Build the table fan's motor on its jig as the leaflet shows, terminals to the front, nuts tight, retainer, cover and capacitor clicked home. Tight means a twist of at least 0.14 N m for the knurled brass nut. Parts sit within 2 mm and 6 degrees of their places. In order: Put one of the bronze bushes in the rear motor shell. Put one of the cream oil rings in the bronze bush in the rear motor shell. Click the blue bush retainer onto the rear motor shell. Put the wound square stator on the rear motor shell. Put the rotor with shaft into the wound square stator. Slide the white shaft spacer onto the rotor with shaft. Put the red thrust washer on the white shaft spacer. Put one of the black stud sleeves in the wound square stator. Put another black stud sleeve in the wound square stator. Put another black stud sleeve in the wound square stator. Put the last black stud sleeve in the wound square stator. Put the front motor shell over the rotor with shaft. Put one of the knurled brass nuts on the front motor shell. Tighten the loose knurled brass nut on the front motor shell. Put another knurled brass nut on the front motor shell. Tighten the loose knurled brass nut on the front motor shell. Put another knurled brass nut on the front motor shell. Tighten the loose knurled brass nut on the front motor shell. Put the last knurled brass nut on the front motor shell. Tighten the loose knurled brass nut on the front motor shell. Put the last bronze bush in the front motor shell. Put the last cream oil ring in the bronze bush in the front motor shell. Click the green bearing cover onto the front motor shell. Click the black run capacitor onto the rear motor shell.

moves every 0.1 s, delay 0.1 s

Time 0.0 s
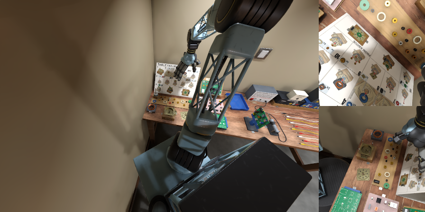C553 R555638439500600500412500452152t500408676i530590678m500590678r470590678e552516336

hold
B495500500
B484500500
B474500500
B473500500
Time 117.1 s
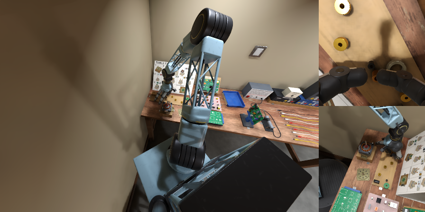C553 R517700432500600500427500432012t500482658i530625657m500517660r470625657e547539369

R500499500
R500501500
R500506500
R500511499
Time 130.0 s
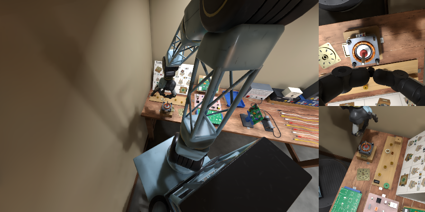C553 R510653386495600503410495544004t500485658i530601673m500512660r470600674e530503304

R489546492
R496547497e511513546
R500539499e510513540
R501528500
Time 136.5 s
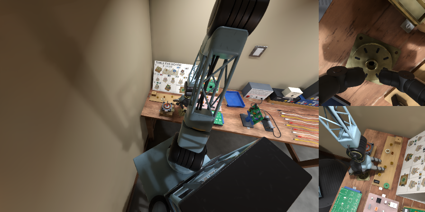C553 R554699388500600499458500591019t500478658i530624657m500520661r470623659e551522346

hold
R500501500
R500507500
R500514500
R500515500
R500512499
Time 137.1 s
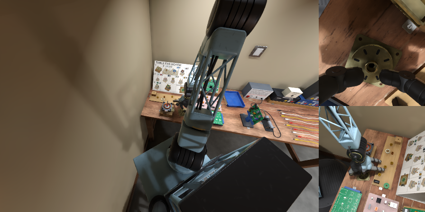C553 R554702388500600499458500591020t500477658i530624657m500520661r470623659e551524349

R500506499
hold
hold
R500500500
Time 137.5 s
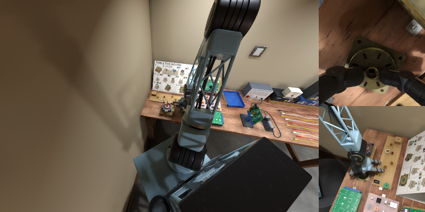C553 R554705388500600499458500591020t500477658i530624657m500520661r470623659e551526352

Rt500504500m500498500
Rt500507500m500494500
hold
Rm500498500
Rt500501498m500496497r500501499
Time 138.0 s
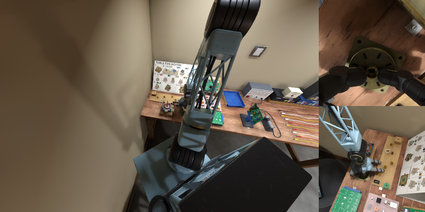C553 R554705388500600500458500591014t500481659i530624657m500518661r470623659e551526352

Rt500504496i500494505m500490494r500498502
Rt500507495i500493506m500486492r500494505
Rt500508495i500493506m500486493r500491507
R500497500i500492506r500491507
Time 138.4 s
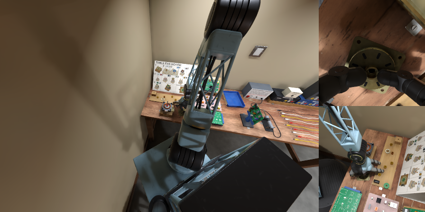C553 R554705388500600499458500591014t500481658i530619662m500517660r470618663e551526352

R500483500i500492506r500494505
R500466500i500492506r500497502e500479467
R500453499t500509495i500492505e498473455
R500448500i500492505r500498501e494472451
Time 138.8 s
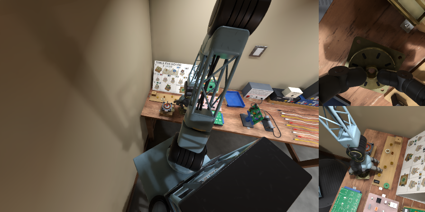C553 R554696388500600500458500591014t500480659i530611668m500517660r470609670e551521346

R499447501500500500500r500497502e490474451
R495448501500501500500i500494503r500496502
R484453501500504500500
R471461501499507500500i500495502
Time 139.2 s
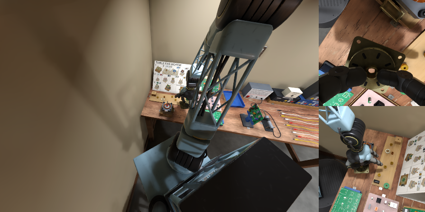C553 R552674388500600500459500591013t500480659i530602673m500517660r470605672e546510325

R459471502499509500500i500495502r500496502
R453479503500510501500
R450483503500511501500i500496502r500495502
R450484502500511501500
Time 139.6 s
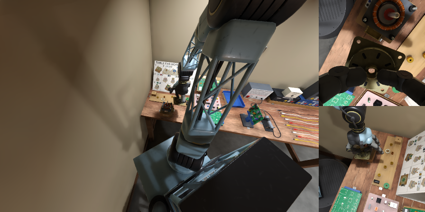C553 R535663389500600500472500596013t500480659i530597675m500517660r470601674e537506314

R453489502500511500500t500509494r500496502
R460496502500509501500r500496502
R475508501499505501500
R490516501
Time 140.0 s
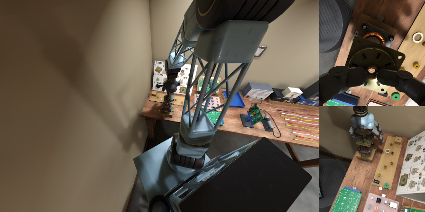C553 R517659390501600500486500599013t500481659i530595676m500517660r470596676e531505312

R498513500
hold
hold
hold
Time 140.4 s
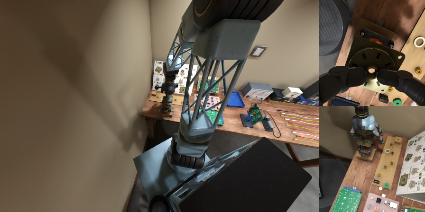C553 R516663390500600499486501599013t500481659i530594677m500517660r470595676e531506317

hold
R500501500501502500500
R500503499502503501500
R501505499
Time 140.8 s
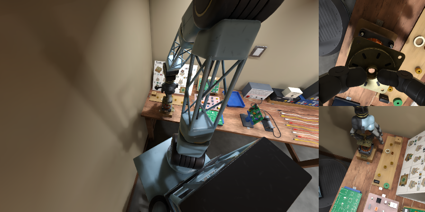C553 R516664390500600500488500599013t500481659i530594677m500517660r470595676e531506317

R501505500
R500505500
R499505500
hold
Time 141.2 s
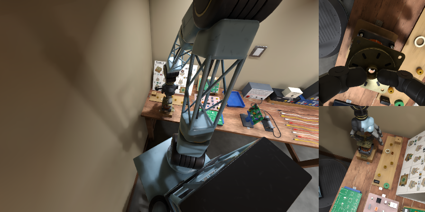C553 R516666390499600501489499599013t500481659i530594677m500517660r470595676e531507318

hold
hold
R501510499
R500520499
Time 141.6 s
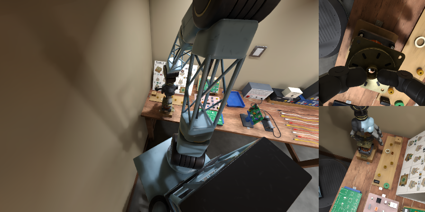C553 R516667390499600501489499599013t500481659i530594677m500517660r470595676e531507319

R500523500
R499517499
R500511499
R500507500
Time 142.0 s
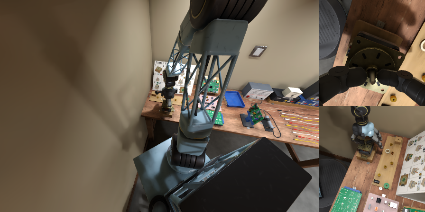C553 R516676389499600501488499599013t500481658i530594677m500517660r470595676e531510326

R500505500
R500505499
R500505500e503503505
R500505500e503503506
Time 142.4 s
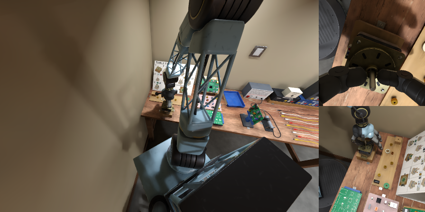C553 R516678389499600501489499599013t500481658i530594677m500517660r470595676e531511329

R500505500e501502505
R500504500e500502504
Re500502503
hold
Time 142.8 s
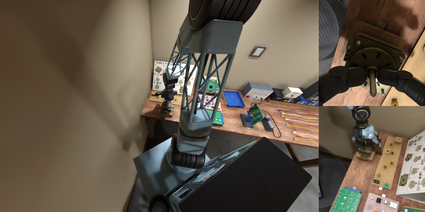C553 R516680389499600501489499599013t500481658i530594677m500517660r470595676e532511331

hold
hold
R500500499t500505497m500493497
Rt500500501m500499500
R500500500t500499500m500501500
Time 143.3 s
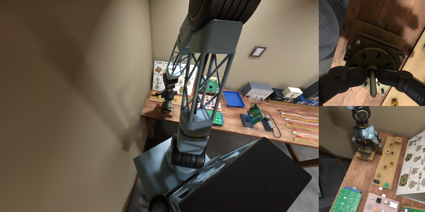C553 R516680389499600501489499599014t500481658i530594677m500517661r470595676e532512331

hold
Rt500498500m500502500
Rt500498500m500502500
Rt500497500i500502499m500503500r500502499
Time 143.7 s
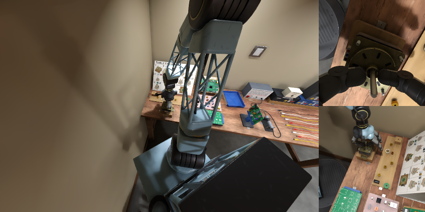C553 R516680389499600501489499599015t500480659i530594677m500518661r470595676e532512332

Ri500516492r500515492
Rt500499499i500520489r500519489
Ri500518489m500500499r500518489
R504495503500499500500i500512491r500515489
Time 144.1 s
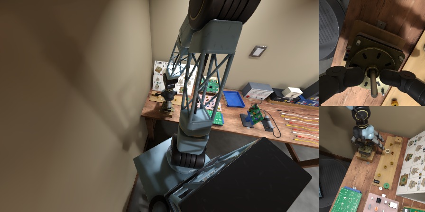C553 R516680389499600501489499599020t500477658i530610669m500521661r470610668e532512332

R512487508500498500500i500510492r500511491
R524489516500496500500i500509493r500508493
R535502523500494500500
R542514529499492499500i500503497
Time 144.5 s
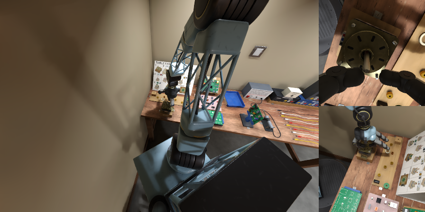C553 R523677394499600501484499599020t500478658i530623658m500520660r470623658e535511330

R544517530499492499500r500501499
R544516529500492499500i500503497
R544516528500492500500
R540520527500493500500e529521525
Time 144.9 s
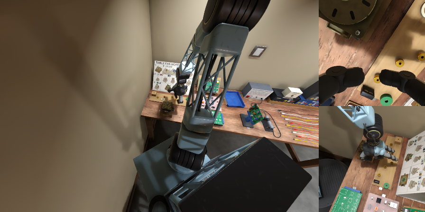C553 R541684406499600500472500596020t500478658i530622660m500520660r470624657e545518341

R534526523500494499500e525523526
R523529515501496499500
R510528507
R502520501
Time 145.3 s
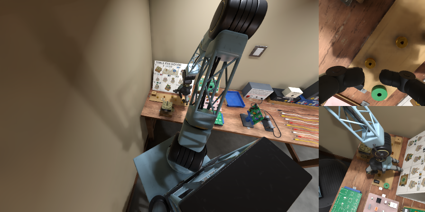C553 R554694414499600499465500594020t500478658i530622659m500520660r470624657e556527352

R499509500
R499501500
hold
hold
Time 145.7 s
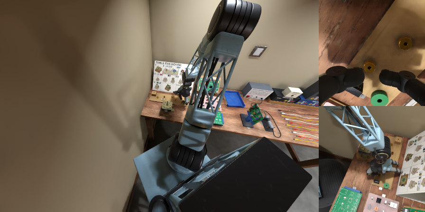C553 R554698415500600500465500594020t500478658i530622659m500520660r470624657e556530356

R502506499
R503511498
R502513498
R501510499
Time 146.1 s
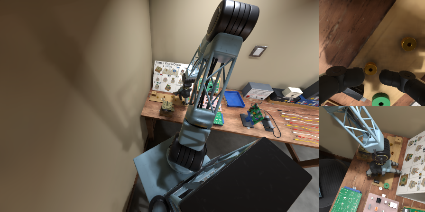C553 R554701414500600500465500594020t500478658i530622659m500520660r470624657e557531357

R500505500
hold
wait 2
Rt500503500i500502498m500497500
Rt500505500m500495500
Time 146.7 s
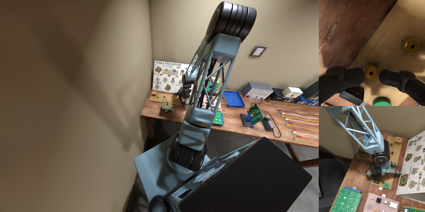C553 R555703414500600500465500594020t500478658i530622659m500520660r470624657e557532359

hold
Rt500504500m500495500
Rt500503500m500495500
Rt500499499m500498499
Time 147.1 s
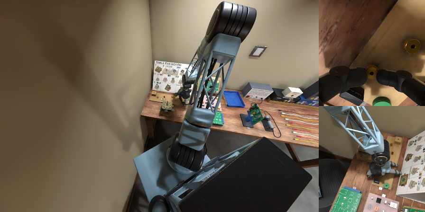C553 R554703414500600500465500594011t500482658i530621660m500516660r470624657e557532359

Rt500501498i500501499m500496497r500497503
Rt500502497i500496504m500495496r500493506
R500492500t500503498i500492506r500493506
R500477500t500504498i500491507m500495498r500492506
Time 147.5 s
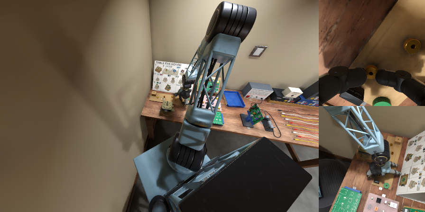C553 R554703414500600500465500594011t500481657i530619662m500515659r470620661e557532359

R498463498i500492506r500492506
R493456494i500492505r500492506
R483459489499498500500i500496503r500492505
R472469483499493500500i500497502r500492505
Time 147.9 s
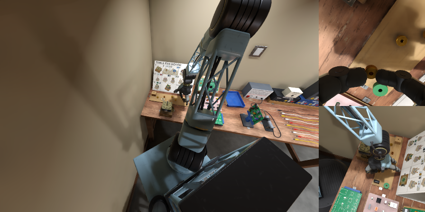C553 R552688413500600501465499594011t500481657i530608670m500515660r470611667e555524349

R464478478499491500500i500496502r500492505
R461483476500491500500i500499500r500492505
R461486476500491500500i500499500m500494497r500492504
R465488477499492500500i500496502
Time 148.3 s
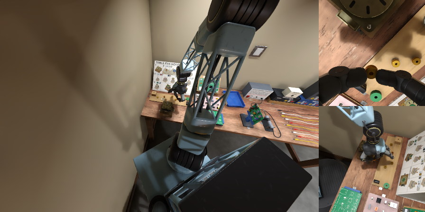C553 R538678404500600501454500589011t500481657i530605672m500515660r470602673e547516338

R471491481499494501500
R478495487499496501500i500494503r500497501
R487499492500497501500e500498497
Ri500496502r500498501
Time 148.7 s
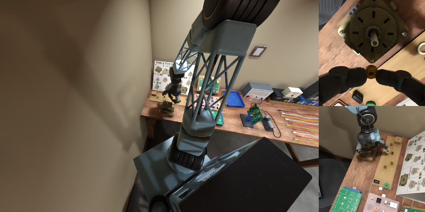C553 R526675397500600500446500584011t500481657i530600674m500515660r470596676e541512331

R500500499
Ri500497501
R499500501499500500500
hold
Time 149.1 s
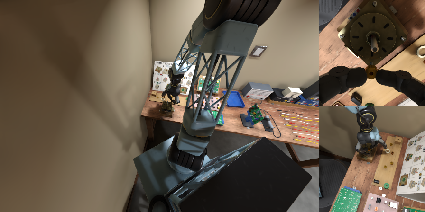C553 R526676396500600500446500584011t500481657i530596676m500515660r470595676e541512331

Ri500499500
hold
R500501499
R500503500
R500505500
